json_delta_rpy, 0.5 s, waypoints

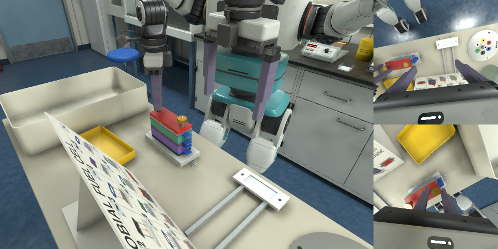R 443 -129 143, 0 0 -100, -81 -58 0, 37. L 503 135 260, 0 0 -100, 28 96 0, 128. Base. Camera 930 305 499, -69 -46 -56, -56 83 1

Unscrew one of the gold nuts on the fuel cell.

{"right": {"position": {"x": -0.1, "y": -0.3, "z": 0.0}, "rotation": {"roll": 0.0, "pitch": 0.0, "yaw": -43.6}, "grip": 0.10}, "left": {"position": {"x": 0.0, "y": -0.1, "z": -0.1}}, "base": {"forward": -0.1, "left": 0.0, "turn_left": 0.0}}
